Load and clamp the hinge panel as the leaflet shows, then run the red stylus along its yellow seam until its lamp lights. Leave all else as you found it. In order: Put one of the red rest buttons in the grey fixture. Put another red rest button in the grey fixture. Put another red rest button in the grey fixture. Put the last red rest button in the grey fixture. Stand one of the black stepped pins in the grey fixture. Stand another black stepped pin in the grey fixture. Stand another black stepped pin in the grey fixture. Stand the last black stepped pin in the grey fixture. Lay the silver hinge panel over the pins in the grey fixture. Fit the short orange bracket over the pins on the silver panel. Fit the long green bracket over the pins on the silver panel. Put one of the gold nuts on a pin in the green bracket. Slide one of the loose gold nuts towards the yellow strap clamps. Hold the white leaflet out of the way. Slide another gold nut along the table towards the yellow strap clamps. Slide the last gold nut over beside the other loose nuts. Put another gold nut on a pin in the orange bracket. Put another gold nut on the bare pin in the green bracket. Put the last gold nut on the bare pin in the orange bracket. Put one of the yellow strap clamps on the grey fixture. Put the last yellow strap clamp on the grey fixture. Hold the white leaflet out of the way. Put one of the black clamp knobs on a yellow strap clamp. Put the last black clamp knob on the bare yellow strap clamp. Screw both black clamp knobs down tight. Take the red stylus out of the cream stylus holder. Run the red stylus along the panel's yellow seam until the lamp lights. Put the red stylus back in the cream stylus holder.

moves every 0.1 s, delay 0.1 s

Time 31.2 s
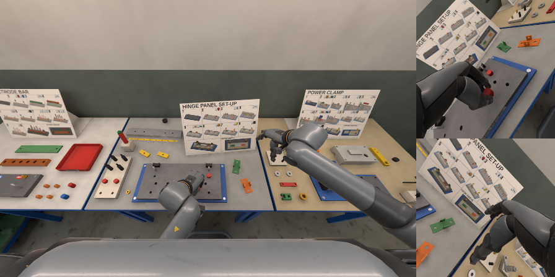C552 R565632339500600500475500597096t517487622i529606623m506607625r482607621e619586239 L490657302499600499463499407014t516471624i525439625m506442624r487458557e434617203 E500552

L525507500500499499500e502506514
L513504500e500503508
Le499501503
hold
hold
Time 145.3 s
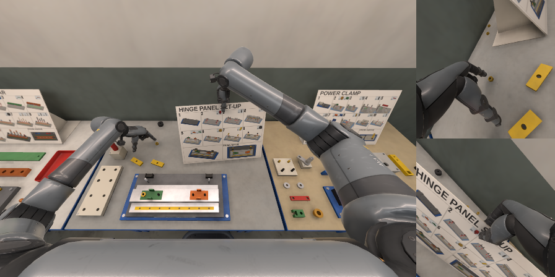C552 R516605377502596472479528594001t517534624i524551625m506553624r487550622e581575303 L413654361496600494435493424070t517513622i529396624m506457574r487460567e390597259 E500552

hold
Rt505533484i499483492m500497499r500495497
Ri498481491m500496498
hold
hold
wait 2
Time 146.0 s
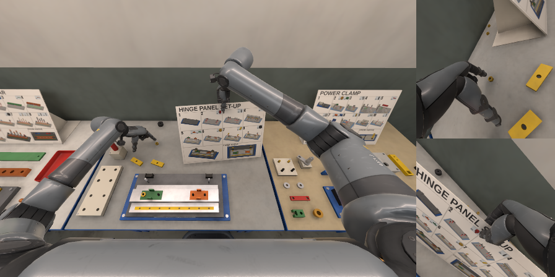C552 R516605377502596472479528594000t517537623i524552625m506551622r487549622e581575303 L413654361495600494435493424070t517513622i529396624m506457574r487460567e390597259 E500552

hold
R500499501
hold
R500499500
hold
R500499499
R501496492
R502491482
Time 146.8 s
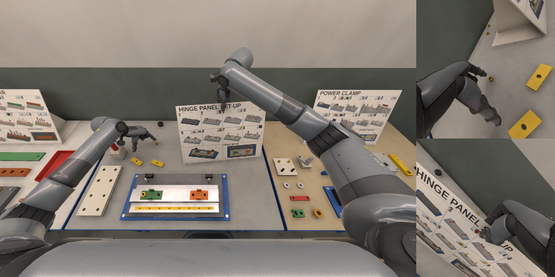C552 R516605377502596472479528594000t517537623i524552625m506551622r487549622e581575303 L413654361496600494435493424070t517513622i529396624m506457574r487460567e390597259 E500552

R503489475t505530485m500495497r500494497
R503487472
R503483475
R502477481e509492498
R501471489
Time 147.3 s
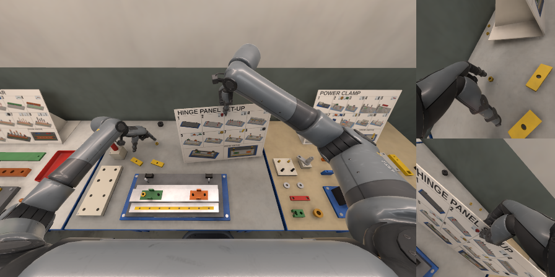C552 R517598364502596473479527594000t517538623i524552625m506550622r487548621e587576300 L413654361496600494435493424070t517513622i529396624m506457574r487460567e390597260 E500552

R500465496
R499463500
R499463500
R500463500e499474508
R502464500e503469506
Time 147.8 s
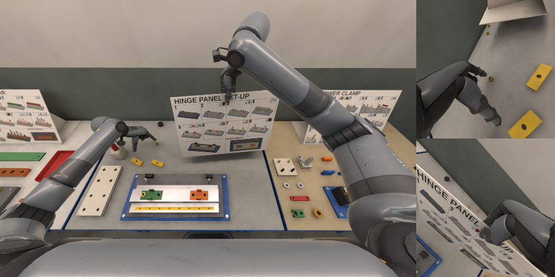C552 R517580362502596472479527594000t517537623i524552625m506550622r487548621e587569303 L413654361496600494435493424070t517513622i529396624m506457574r487460567e390597259 E500552

R513470496e514470498
R527480492e524480489
R539489489e532491480
R545495487
R548498487
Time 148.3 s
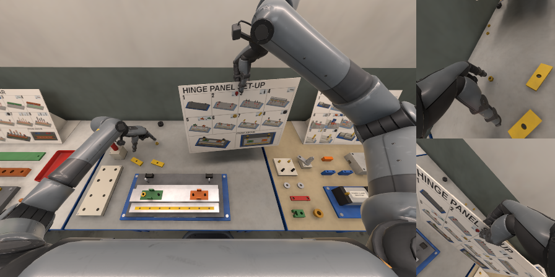C552 R530569359502596473479527594000t517537623i524552625m506550622r487548621e597557299 L413654361496600494435493424070t517513622i529396624m506457574r487460567e390597259 E500552

R547499487
R546499486
R547499486
R547499487
R547499487
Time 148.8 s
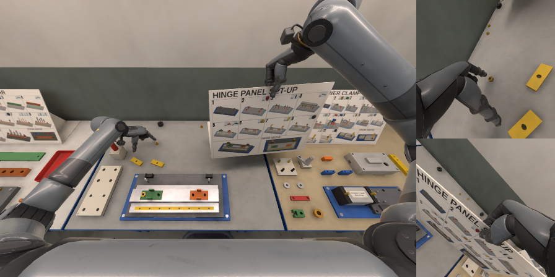C552 R555569352502596473479527594000t517537623i524552625m506550622r487548621e613557283 L413654361496600494435493424070t517513622i529396624m506457574r487460567e390597259 E500552

R547499486
R547499486
R546499487
R544498487
R536498489
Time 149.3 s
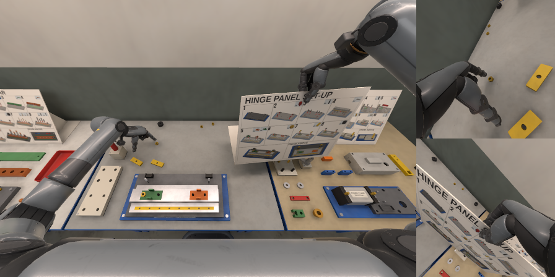C552 R580569345502596473479527594000t517537623i524552625m506550622r487548621e623553263 L413654361496600494435493424070t517513622i529396624m506457574r487460567e389597260 E500552

R526499492
R514499496
hold
hold
hold
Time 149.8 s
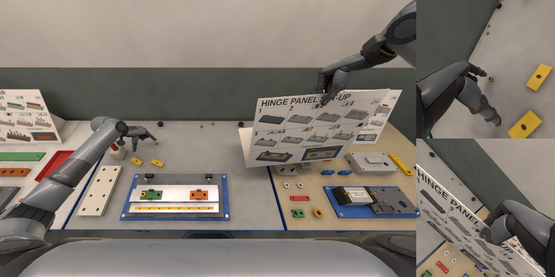C552 R589569342502596472479527594000t517537623i524552625m506550622r487547621e625550255 L413654361496600494435493424070t517513622i529396624m506457574r487460567e389597259 E500552

hold
hold
R500500499
hold
hold
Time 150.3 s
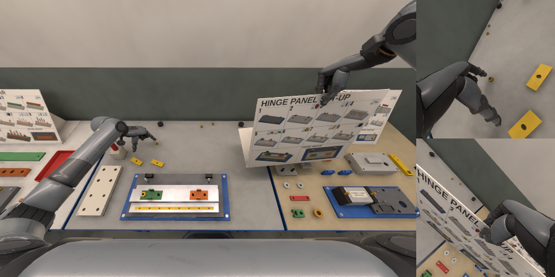C552 R589569342502596472479528594000t517537623i524552625m506550622r487547621e625550255 L413654361495600494435492424070t517513622i529396624m506457574r487460567e389597259 E500552

hold
L511500505500499500500
L524500512500498500500
L537499519500497500500
L545499523500496500500
L550499525500496500500
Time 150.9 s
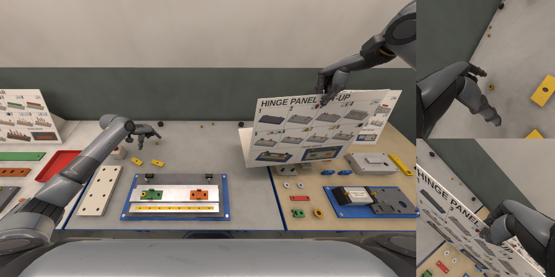C552 R589569342502596472479527594000t517537623i524552625m506550622r487547621e625550255 L422654366496600494437492423070t517513622i529396624m506457574r487460567e394599264 E500552

L551500525500496500500
L551499525501496500500
L551499525501496500500
L551499525501496500500
L551500525501496500500
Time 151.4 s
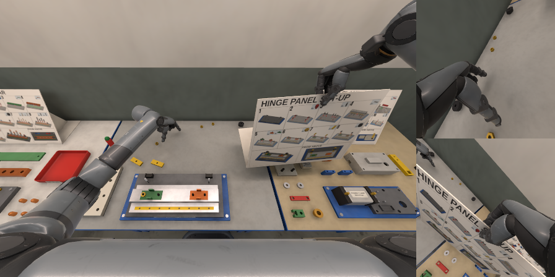C552 R589569342502596472479527594000t517537623i524552625m506550622r487547621e625550255 L449654379497600493443492418070t517513622i529396624m506457574r487460567e409602279 E500552

L549500524501496500500
L545499522501497500500
L536499517501497500500
L524500512
L511500505
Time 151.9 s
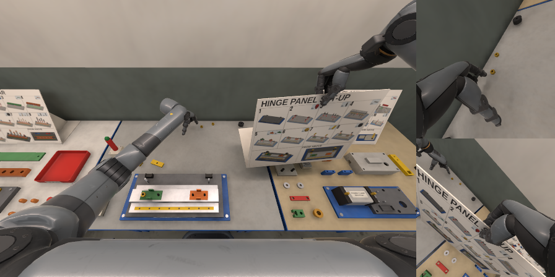C552 R589569342502596472479528594000t517537623i524552625m506550622r487547621e625550255 L474654391497600493449492415070t517513622i529396624m506457574r487460567e427600292 E500552

L502499501
hold
L499500500
L500500500
L501501500
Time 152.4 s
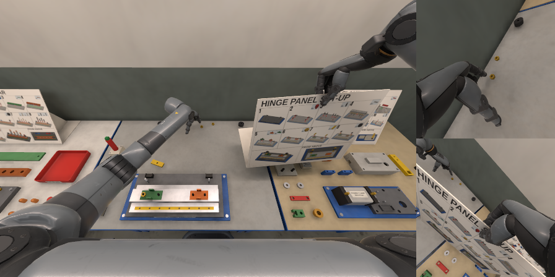C552 R589569342502596472479527594000t517537623i524552625m506550622r487547621e625550255 L477654393497600493449493414070t517513622i529396624m506457574r487460567e431599294 E500552

L504507500
L507513500
L506515500500499500500
L504513500
L501512499
